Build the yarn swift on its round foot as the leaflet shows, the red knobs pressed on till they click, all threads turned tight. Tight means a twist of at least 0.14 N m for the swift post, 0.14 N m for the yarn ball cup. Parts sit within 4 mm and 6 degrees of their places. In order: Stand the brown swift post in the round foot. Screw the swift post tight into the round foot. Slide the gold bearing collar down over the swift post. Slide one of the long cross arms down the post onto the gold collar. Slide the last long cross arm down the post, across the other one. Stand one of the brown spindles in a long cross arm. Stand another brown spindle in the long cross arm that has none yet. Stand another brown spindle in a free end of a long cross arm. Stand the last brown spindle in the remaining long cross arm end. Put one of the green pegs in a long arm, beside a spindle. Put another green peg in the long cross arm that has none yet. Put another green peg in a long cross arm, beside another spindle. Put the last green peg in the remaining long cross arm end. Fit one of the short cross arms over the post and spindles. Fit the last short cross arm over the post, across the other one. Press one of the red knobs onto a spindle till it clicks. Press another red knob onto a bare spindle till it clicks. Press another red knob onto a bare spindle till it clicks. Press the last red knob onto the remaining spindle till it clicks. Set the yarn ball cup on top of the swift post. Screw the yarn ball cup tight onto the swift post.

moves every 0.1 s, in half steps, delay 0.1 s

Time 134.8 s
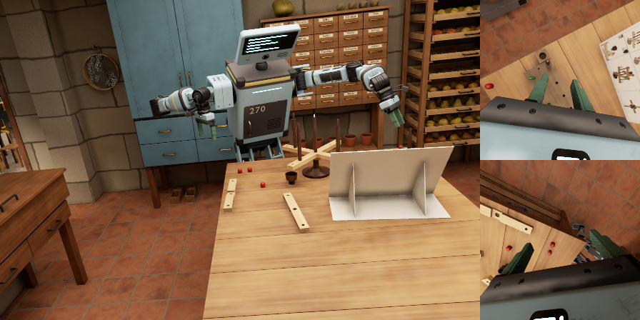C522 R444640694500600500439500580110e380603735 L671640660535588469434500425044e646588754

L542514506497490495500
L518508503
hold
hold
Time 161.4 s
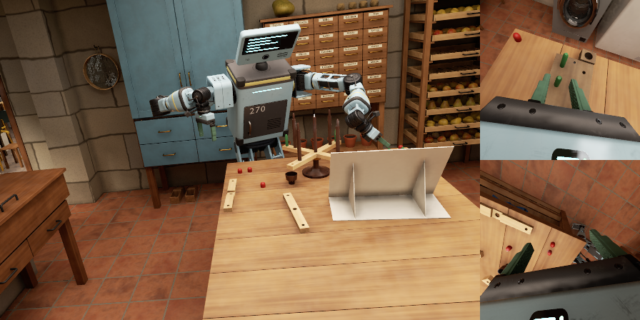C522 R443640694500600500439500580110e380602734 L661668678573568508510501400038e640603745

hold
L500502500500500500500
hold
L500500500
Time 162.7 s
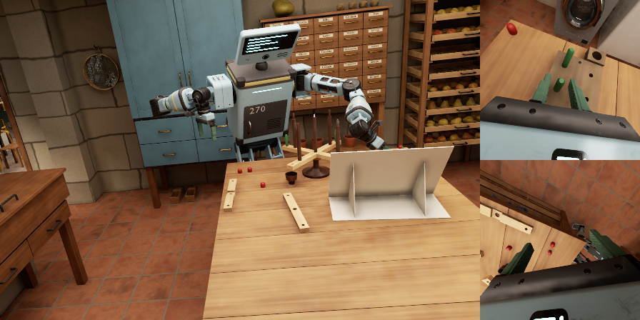C522 R444640694500600500439500580110e380602735 L666680679574567509512500401028e637610743

hold
L500498500
L500480500
L498462499496494501500
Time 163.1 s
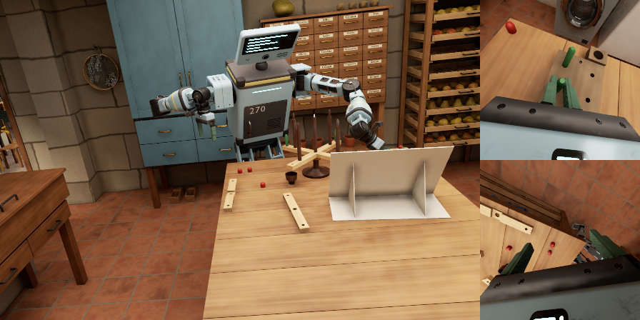C522 R444640694500600500439500580110e380602735 L666681679574567508511500401013e637610743

L490456499484474505500
L482460497470452510500
L475464494462436516500
L469468491457426518500
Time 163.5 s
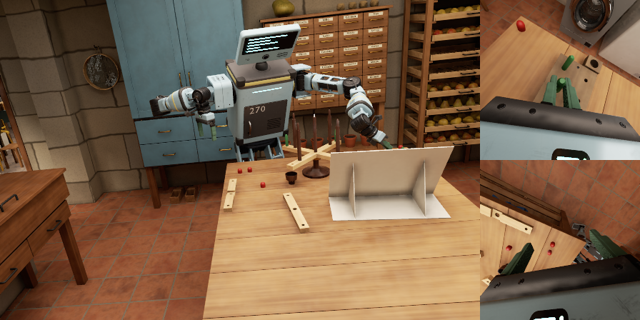C522 R444640694500600500439500580110e380602735 L664672679569571513530488405013e638607743

L460472488459422519500
L452476485464422521500
L445478481468424522500
L440480478472424523500
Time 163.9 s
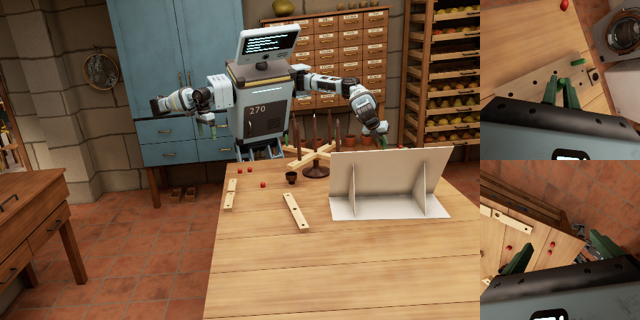C522 R444640694500600500439500580110e380602735 L656666676546586523578473444013e634606740

L433482473474422523500
L432482469478422525500
L431482465481424528500
L433482461483424528500
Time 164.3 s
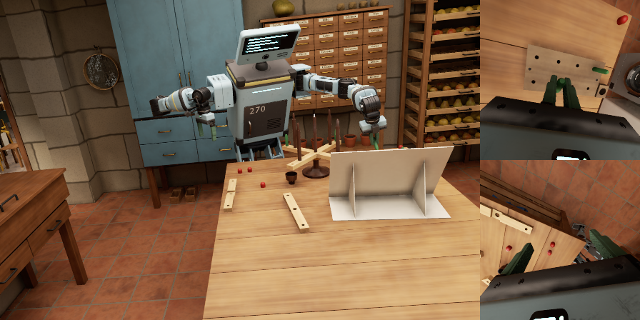C522 R444640694500600500439500580110e380602735 L642661670515596524599484503013e628605735

L435482459487424529500
L438480456489424530500
L441480453493422531500
L444480452494424534500
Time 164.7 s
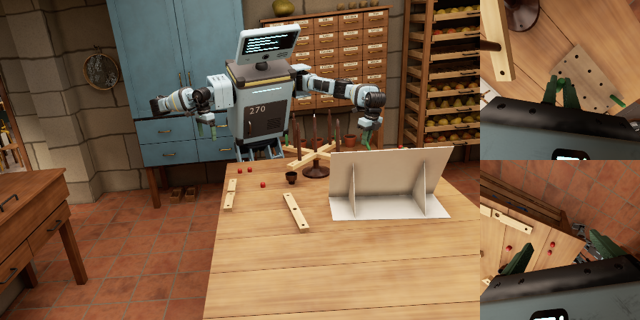C522 R443640694500600500439500580110e380602735 L627657662482598512581508557013e622605731

L449482453498424535500
L453482454501422538500
L455484455505422539500
L456484458507424540500
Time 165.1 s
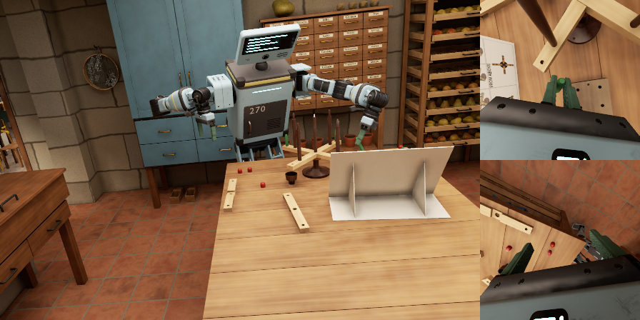C522 R443640694500600500439500580110e380602735 L616653651456589492532524592013e622607731

L457488462512424541500
L458490466516424543500
L459494469518428543500
L466496475517436539500
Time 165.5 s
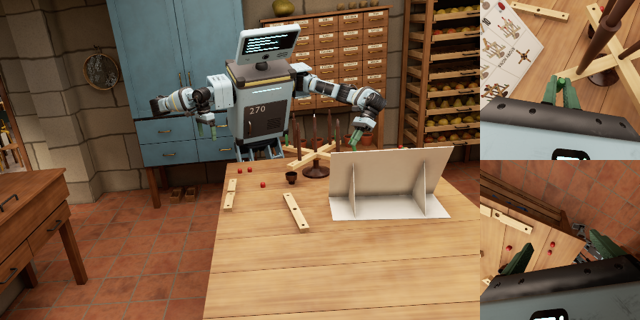C522 R444640694500600500439500580110e380602735 L606650643442575468470516594013e629614737

L479498485511460524500
hold
hold
L502500501500500500500
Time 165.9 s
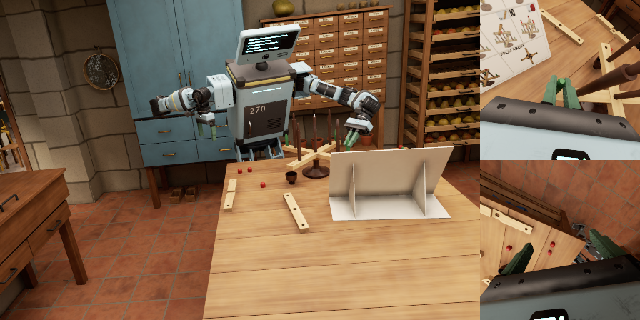C522 R444640694500600500439500580110e380602735 L601650639440567456441500581013e632619741

L500502500
L502508501498500501500
L501516502495500503500
L503518503
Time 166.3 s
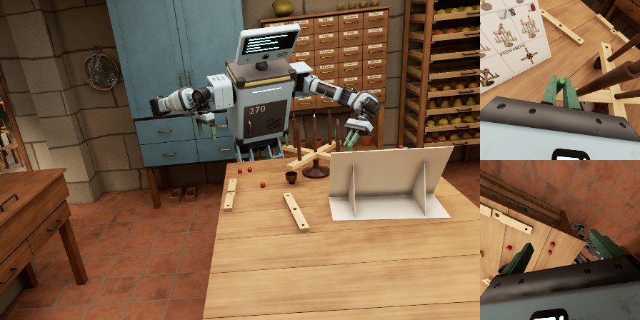C522 R443640694500600500439500580110e380602735 L601651639440566455441500580013e632620741

L500518500
L499514498
L498514499
L502516501
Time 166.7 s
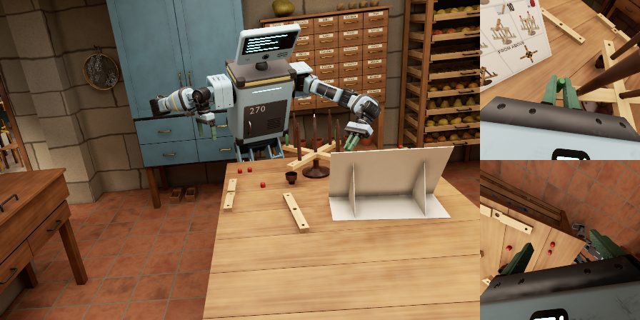C522 R443640694500600500439500580110e380602735 L601654640439565455441501580013e632622742

L502516501
L500516500
L500514500
L500510500
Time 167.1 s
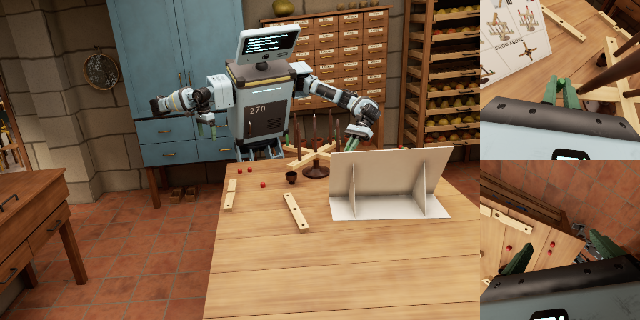C522 R443640694500600500439500580110e380602735 L601658640439565455441501580013e632624742

hold
hold
hold
hold
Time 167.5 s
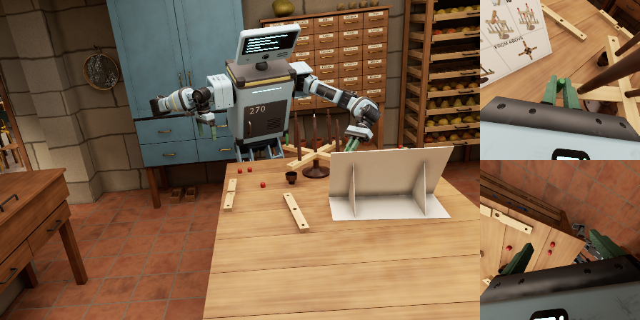C522 R443640694500600500439500580110e380602735 L601659640439565455441501580013e632624742

hold
hold
hold
hold
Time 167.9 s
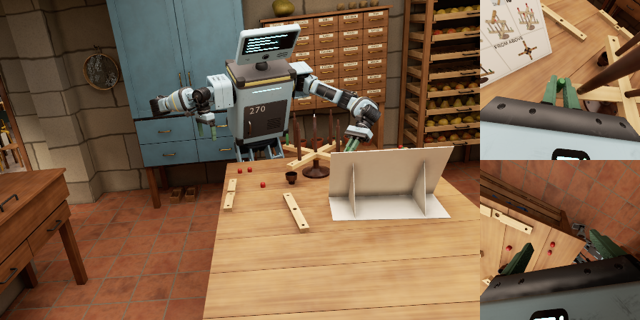C522 R444640694500600500439500580110e380602735 L601659640439565455441501580013e632624742

hold
hold
hold
hold
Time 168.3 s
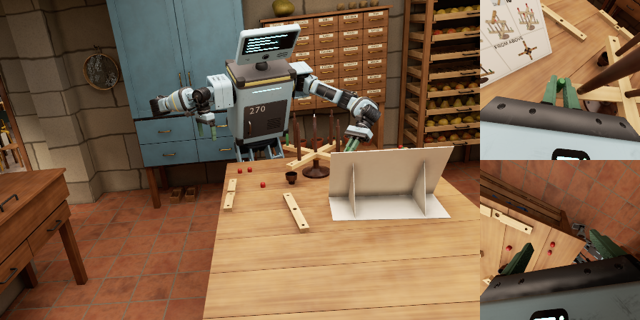C522 R443640694500600500439500580110e380602735 L601658640439565455441501580013e632624742

hold
hold
hold
hold
